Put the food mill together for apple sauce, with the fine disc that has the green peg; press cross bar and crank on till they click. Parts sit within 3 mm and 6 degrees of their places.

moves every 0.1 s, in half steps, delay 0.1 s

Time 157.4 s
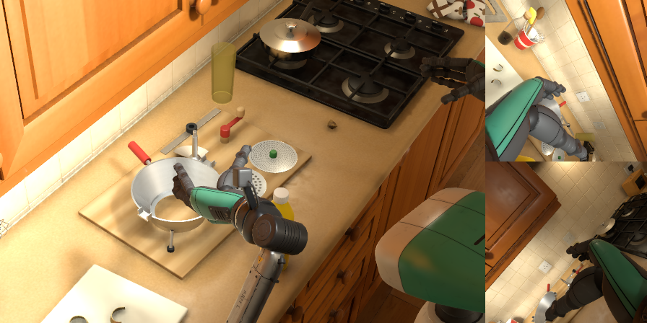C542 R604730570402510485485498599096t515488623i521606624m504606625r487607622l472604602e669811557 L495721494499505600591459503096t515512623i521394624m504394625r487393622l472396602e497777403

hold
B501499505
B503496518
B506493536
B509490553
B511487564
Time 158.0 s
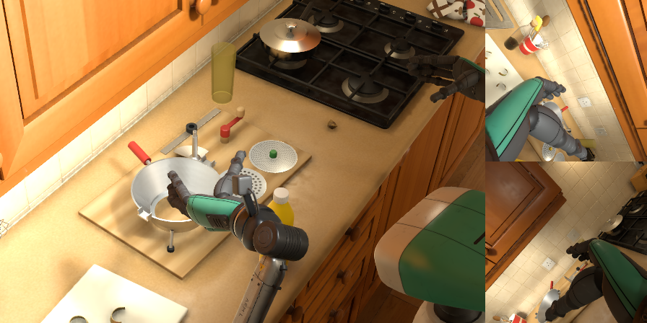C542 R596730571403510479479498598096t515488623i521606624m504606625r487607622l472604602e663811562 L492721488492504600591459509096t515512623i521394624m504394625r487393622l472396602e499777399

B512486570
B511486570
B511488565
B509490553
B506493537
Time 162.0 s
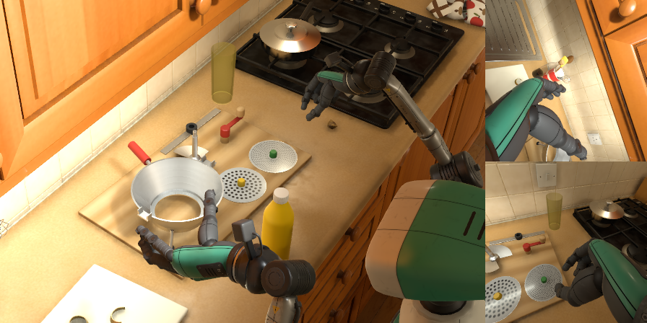C542 R548783610452586485477504597013t515527624i516566625m506543574r490540566l479540559e633805581 L483721463465505594585459533096t515512623i521394624m504394625r487393622l472396602e515777378

R468586528510508473500
R464586515510508473500
R471566504508506479500
R484534499
hold
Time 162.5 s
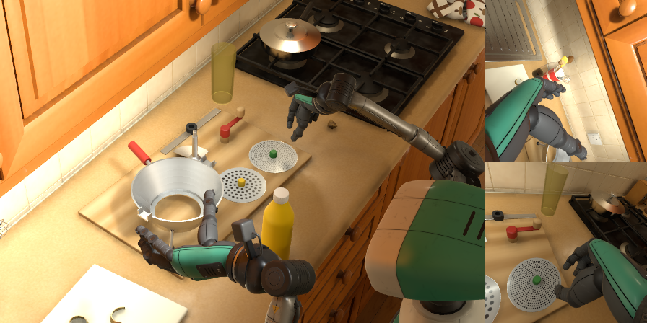C542 R541804615474596495484500599017t515524624i516569625m506543575r490540566l478539560e632800583 L483722463465505594585459533096t515512623i521394624m504394625r487393622l472396602e515777378

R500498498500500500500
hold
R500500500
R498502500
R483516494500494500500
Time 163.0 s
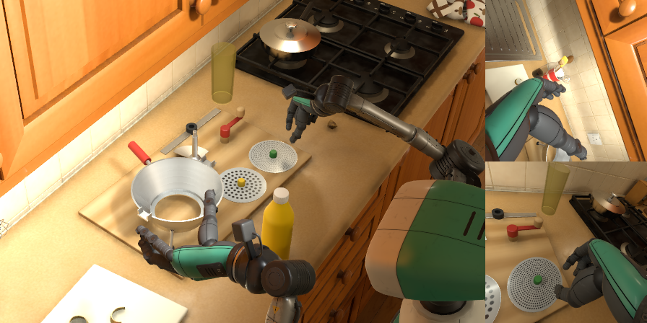C542 R541804615474597496484500599017t515524624i516569625m506543575r490540566l478539560e632799583 L483721463465505594585459533096t515512623i521394624m504394625r487393622l472396602e515777378

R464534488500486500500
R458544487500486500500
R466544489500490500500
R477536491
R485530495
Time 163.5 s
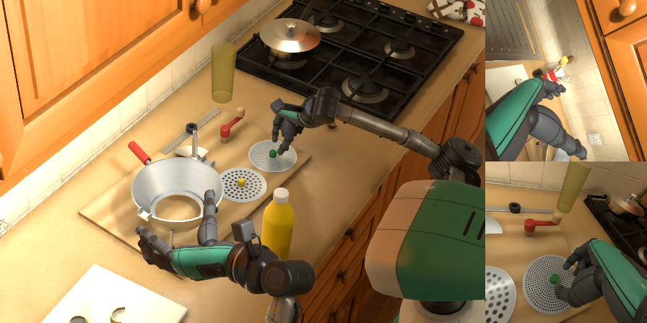C542 R533812613475597494476500597017t515524624i516569625m506543575r490540566l478539560e631798584 L483722463465505594585459533096t515512623i521394624m504394625r487393622l472396602e515777378

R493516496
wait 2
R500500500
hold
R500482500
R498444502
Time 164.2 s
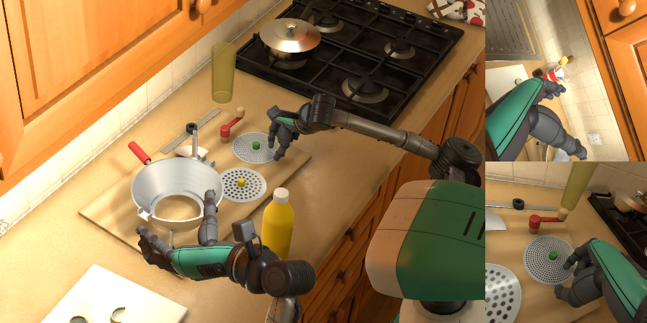C542 R531816612475597493475500597017t515524624i516569625m506543575r490540566l478539560e631797584 L483721463465505594585459533096t515512623i521394624m504394625r487393622l472396602e515777378

R487428516500496500500
R467450542500486500500
R455494552500484500500
R460536535500490500500
R471556510
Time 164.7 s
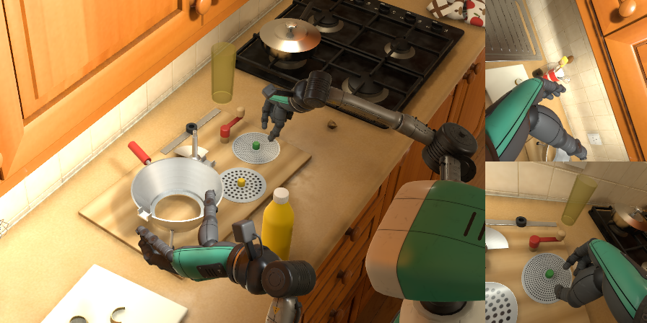C542 R527805617476597492470500595017t515524624i516569625m506543575r490540566l478539560e626788587 L483721463465504594585459533096t515512623i521394624m504394625r487393622l472396602e515777378

R482552496
R489532496
R495516497
hold
hold
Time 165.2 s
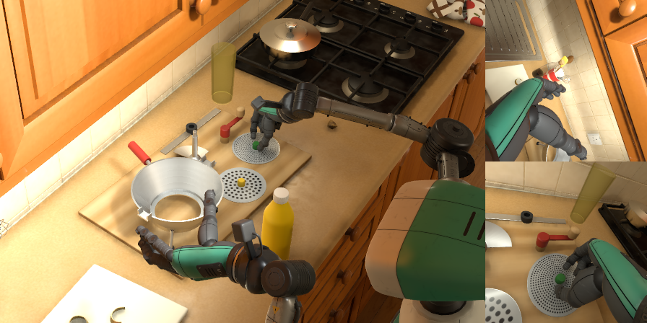C542 R521816619476597491467500594017t515524624i516569625m506543575r490540566l478539560e624787587 L483721463465505594585459533096t515512623i521394624m504394625r487393622l472396602e515777378

hold
R500500498t500504500i500497500
R500502498
R500504500
Rt500503500i500497500
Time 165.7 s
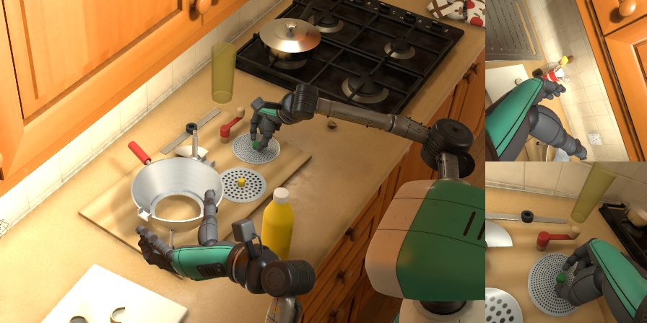C542 R521816619476597491467500594014t515527624i516568625m506543575r490540566l478539560e624787587 L483721463465505594585459533096t515512623i521394624m504394625r487393622l472396602e515777378

R500502500t500503500i500497500
hold
Rt500503500i500497500
R500500500t500503500i500497500
Rt500503500i500497500
Rt500499500i500496500
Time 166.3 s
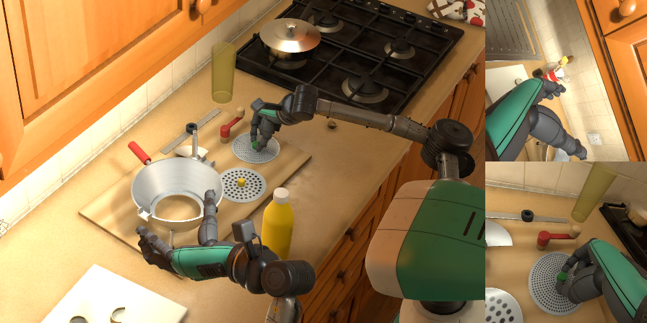C542 R521817619476597491467500594007t515531624i516563625m506543575r490540566l478539560e624787587 L483721463465505594585459533096t515512623i521394624m504394625r487393622l472396602e515777378

Rt500501500i500499500
Rt500507498i500494498m500500498r500500499l501500499
Rt501513496i501490496m500500497r500500497l501500497
Rt501514496i502488496m500500497
Rt501514496i502488496m500500497r500500497l501500497
Rm500500497r500500497l501501497
Rt501513496m500500497
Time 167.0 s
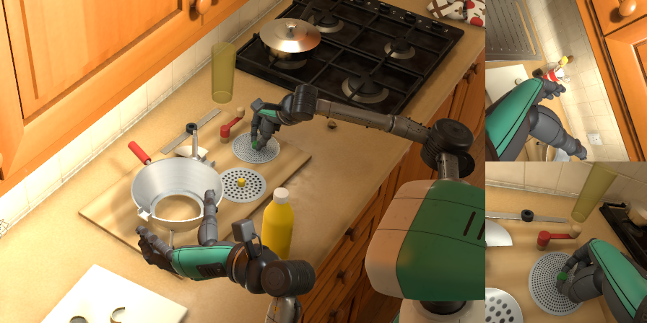C542 R521817619476597491467500594004t515533624i516561625m506544572r490540563l479539557e624787587 L483721463465505594585459533096t515512623i521394624m504394625r487393622l472396602e515777378

Rm500500497r500500497l500500498
R500496500m500500497r500501497l500500498
R498480498
R495458493m500500497r500501498l500501498
R486434479
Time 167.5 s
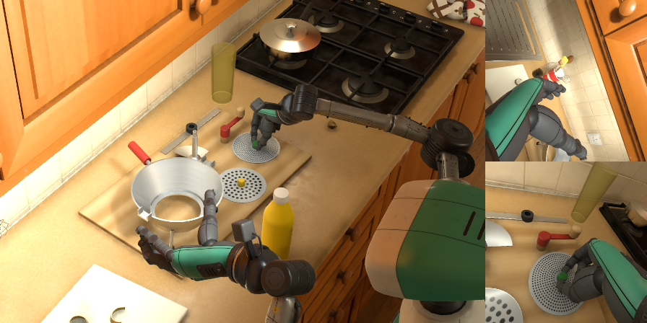C542 R521816619476597491467500594004t515533624i516561625m506544567r490541558l479540553e624787587 L483721463465505594585459533096t515512623i521394624m504394625r487393622l472396602e515777378

R474422460
R461416443m500501498r500501499l500501499
R452416433
R450420426e450424494
R447426422m500500499r499501499e445428489
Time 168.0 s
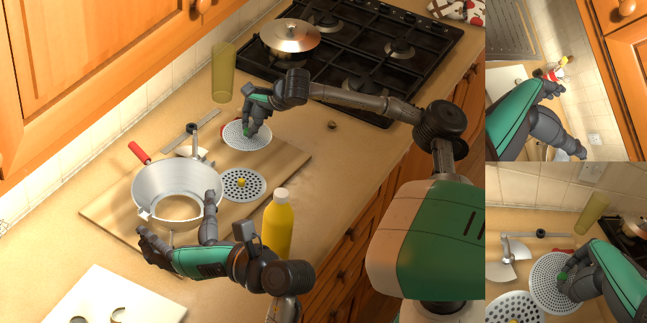C542 R515800610476597491467500594004t515533624i516561625m507545564r490542557l478541552e617773588 L483721463465505594585459533096t515512623i521394624m504394625r487393622l472396602e515777378

R444444415
R438452412
R435470407
R434480405
R434488403e428452463
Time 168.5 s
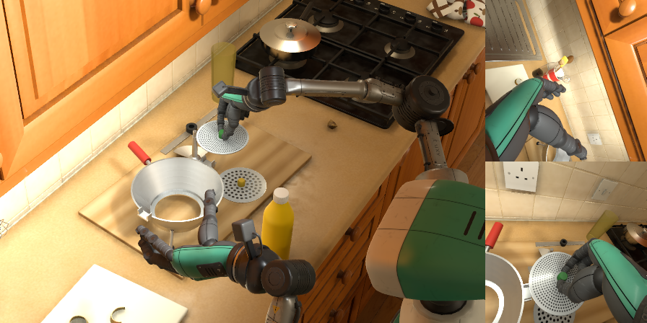C542 R499784587476597491467500594005t515533624i516561625m507545563r489543556l478542551e602755583 L483721463465505594585459533096t515512623i521394624m504394625r487393622l472396602e515777378

R434492403e427460458
R436508405e427468456
R438526412e431480459
R454560433
R474588460502500502500
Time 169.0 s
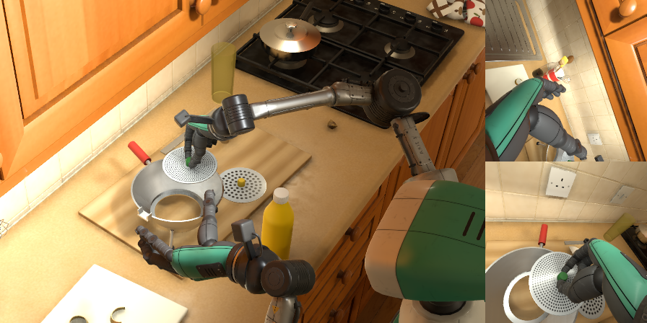C542 R484784566476597491467500594005t515533624i516561625m507545563r489543556l478542551e583745572 L483722463465505594585459533096t515512623i521394624m504394625r487393622l472396602e515777378

R491594484
R498576498
R502544502
hold
hold
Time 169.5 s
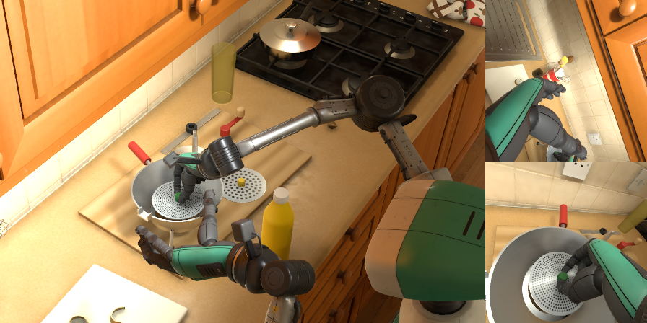C542 R478804558475597492467500594005t515533624i516561625m507545563r489543556l478542551e577748571 L483722463465505594585459533096t515512623i521394624m504394625r487393622l472396602e515777378

hold
hold
R498502491
R495506483t503513496
R497512485e490506498
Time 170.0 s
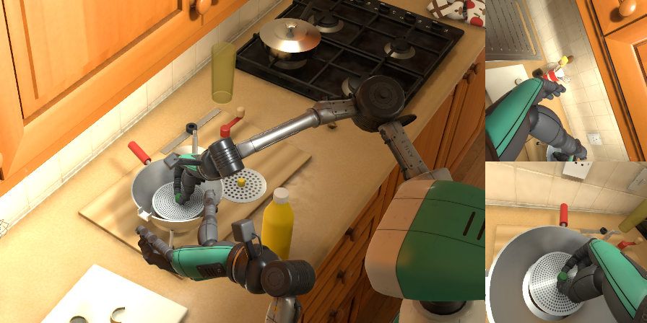C542 R478804558475597492467500594005t515533624i516561625m507545563r489543556l478542551e577748571 L483721463465505594585459533096t515512623i521394624m504394625r487393622l472396602e515777378

R499514494e493510503
R500516500
R500512500
hold
hold
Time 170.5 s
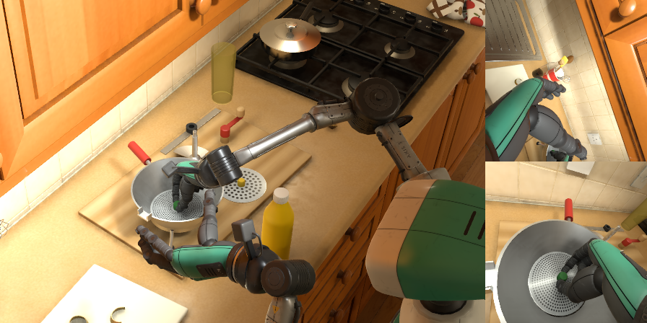C542 R478808556475597492467500594005t515533624i516561625m507545563r489543556l478542551e575749571 L483721463465505594585459533096t515512623i521394624m504394625r487393622l472396602e515777378

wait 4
R502500500t501506498i501494498
R502498500t501500500i500499500
R500482500t500499500i500501500
R500460498t500499500i500502500
R500432498t500498500i500502500
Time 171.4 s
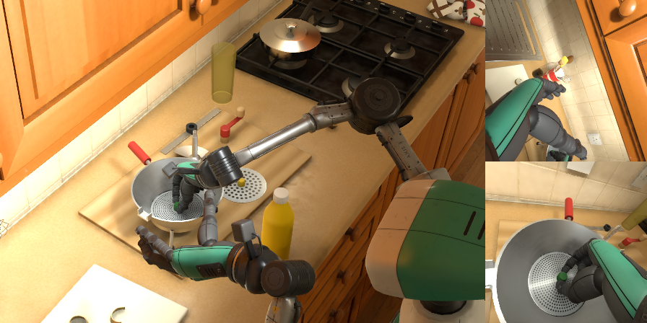C542 R478808556475597492467500594007t515532624i516562625m507545563r489543556l478542551e575749571 L483722463465505594585459533096t515512623i521394624m504394625r487393622l472396602e515777378

R504416503t500496500i500503500m500500501r500500501l500500501
R508412520497498505500t500494500i500505500m500499505r500500503l501498503e529488508
R515426544494494511500m500499504r500499503l500499503e547506528
R525454577488490518500m500498508r500498507l501498505e575530552
R535480599487488526500m500500506e593554564
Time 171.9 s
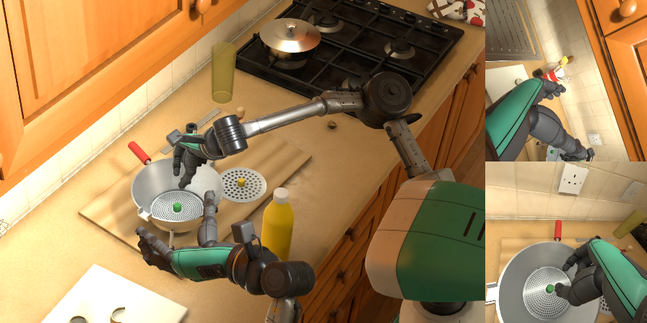C542 R479789560472595489465500594014t515526624i516567625m507544567r490542559l478540554e581746572 L483722463465504594585459533096t515512623i521394624m504394625r487393622l472396602e515777378

R541500610484486529500i500501500m500500506r500500504l500500503e603576566
R541506610486486530500m500500502r500500502l500500502e599588555
R537508610486486530500m500500502r500500502
R537514610486486530500i499500500l501500501
R537518610484486529500l501500501
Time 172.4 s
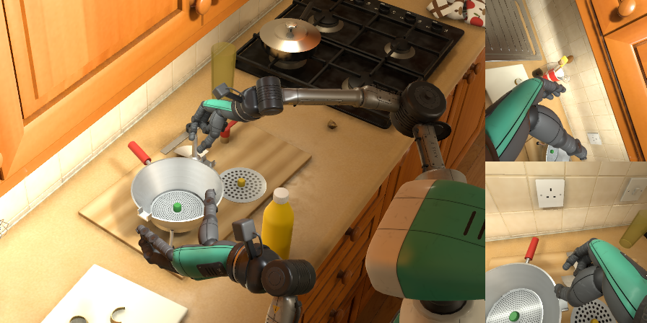C542 R486786583455586476455502589016t515525624i516569625m507543573r490541564l478539558e605763586 L483721463465505594585459533096t515512623i521394624m504394625r487393622l472396602e515777378

R537520610484486529500
R534520601486488528500
R529518586489490524500
R518510551493494515500
R506502520
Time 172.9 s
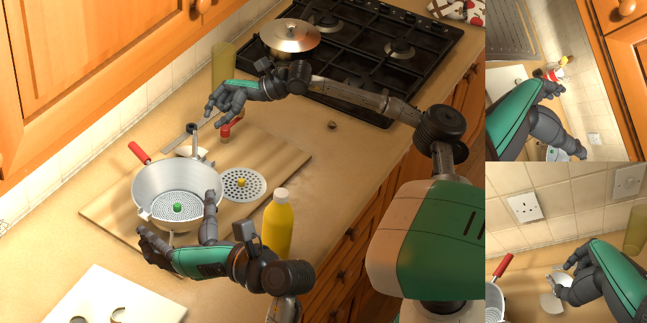C542 R495791610439567458444501583016t515525624i515569625m507543574r490540566l479539559e619779588 L483721463465505594585459533096t515512623i521394624m504394625r487393622l472396602e515777378

R500498500500500502500
hold
hold
R479514483
R460528467
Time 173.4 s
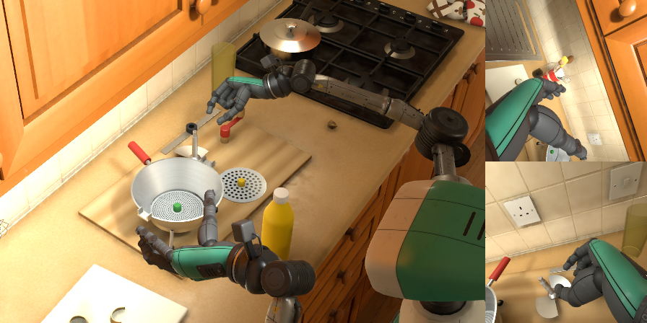C542 R496791613437564457443500582016t515525624i515569625m507543574r490540566l479539559e620780588 L483721463465505594585459533096t515512623i521394624m504394625r487393622l472396602e515777378

R453536460
R460532467
R470528477
R479520485
R489512492
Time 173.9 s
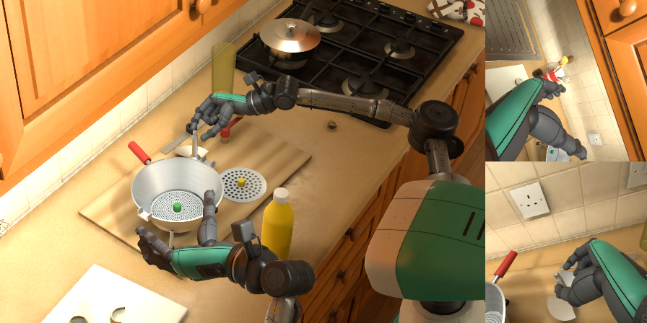C542 R486799605437564456443500582016t515525624i515569625m507543574r490540566l479539559e614776588 L483722463465505594585459533096t515512623i521394624m504394625r487393622l472396602e515777378

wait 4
R500498500
hold
R500496500
hold
hold
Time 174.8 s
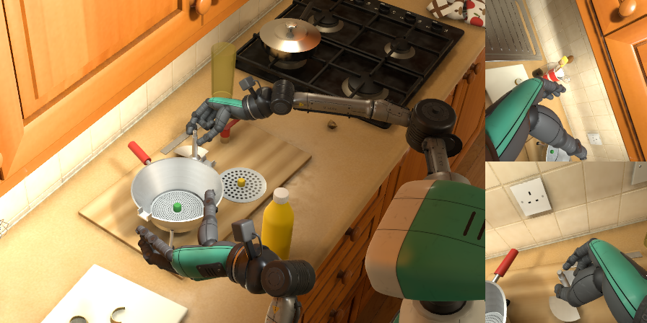C542 R485800604437564456443500582016t515525624i515569625m507543574r490540566l479539559e613775588 L483721463465505594585459533096t515512623i521394624m504394625r487393622l472396602e515777378

R500500498
hold
Rt500504500i500496500
R500502500
R500504500i500496500
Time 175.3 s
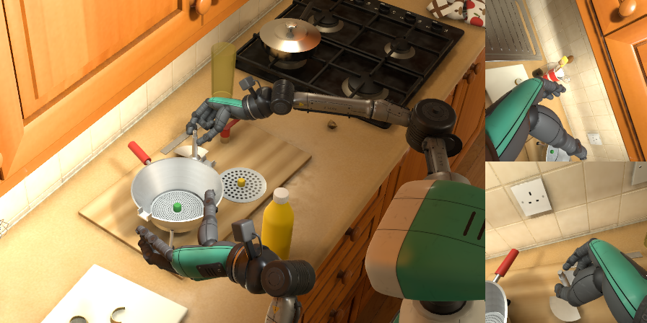C542 R485800604437564456443500582013t515527624i515567625m507543574r490540566l479539559e613775588 L483721463465505594585459533096t515512623i521394624m504394625r487393622l472396602e515777378

R500506500t499503500i500496500
R502504500t499503500i500496500
R502504500t500503500i501496500
Rt500503500i500496500
Rt500503500i500496500
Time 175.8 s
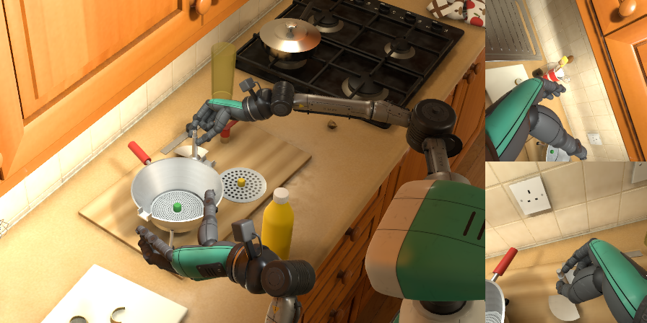C542 R485801604437564456443500582006t515532624i516562625m507543574r490540566l479539559e613775588 L483721463465505594585459533096t515512623i521394624m504394625r487393622l472396602e515777378

Rt500503500i500496500
Rt500504500i500495500
Rt500499500i500498500
Rt501505498i501495498m500500499
Rt501510497i502490496m500500497r500500497l500500498
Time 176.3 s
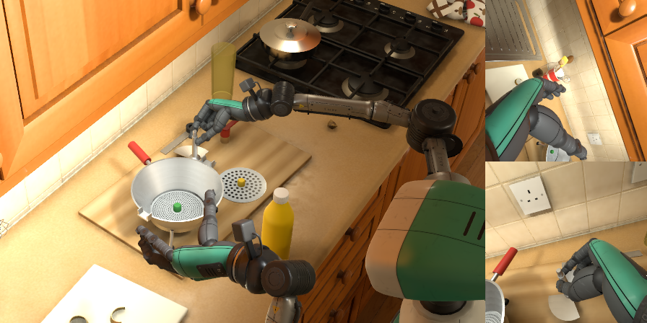C542 R485801604437564456443500582003t515533624i516558626m507543574r490540566l479539559e613775588 L483721463465505594585459533096t515512623i521394624m504394625r487393622l472396602e515777378

Rt501515495i502487495
Rm500500497l501500497
Rm500500497r500500497
Rm500500497l501501498
Rt502513496i502487495m500500497r500500497l500500498
Rm500500497r500500497l500500498
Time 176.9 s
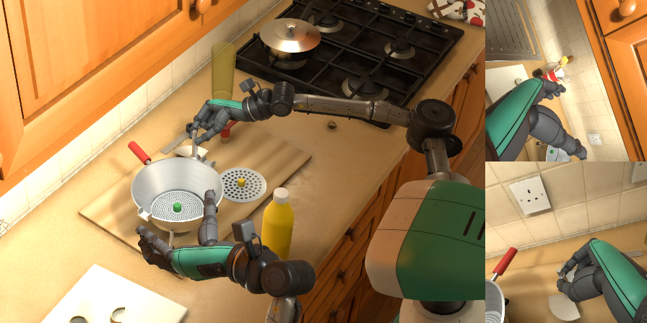C542 R485801604437564456443500582001t515535624i516557625m507543569r490540561l479540555e613775588 L483721463465505594585459533096t515512623i521394624m504394625r487393622l472396602e515777378

R500488498
R500470498m500500497r500501497l500501498
R500444498
R500420500
R500400498m500501498r500501498l500501498
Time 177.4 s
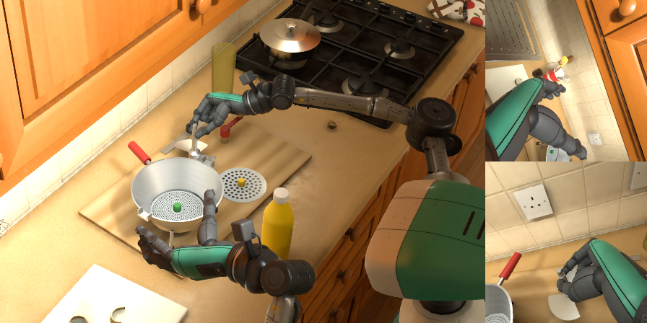C542 R485794604437564456443500582001t515535624i516557625m507544565r490541558l478541552e613774588 L483722463465505594585459533096t515512623i521394624m504394625r487393622l472396602e515777378

R500390492e484474497
R497394473
R492408447m500501499r500502499
R487430422
R486460401
